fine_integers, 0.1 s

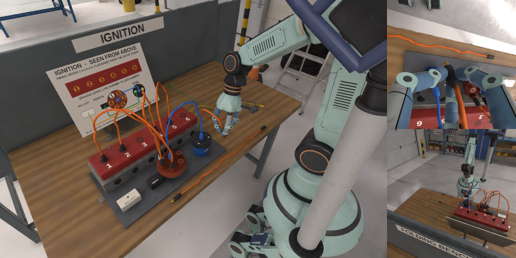R 287 42 1052, -7 28 -96, 43 87 22, 12, tips 0 -15 146, 12 7 146, -12 7 147. Base. Camera 31 580 1621, 43 -58 -69, -80 -60 1
28698,4185,105171,-6490,-29149,-3930,1180,0,-1462,14584,1162,695,14628,-1184,659,14704,0,0,0

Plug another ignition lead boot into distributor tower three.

31295,8713,103535,-7004,-29982,-5149,0,0,-167,13904,-774,-410,13428,877,-510,13398,13,-2,0
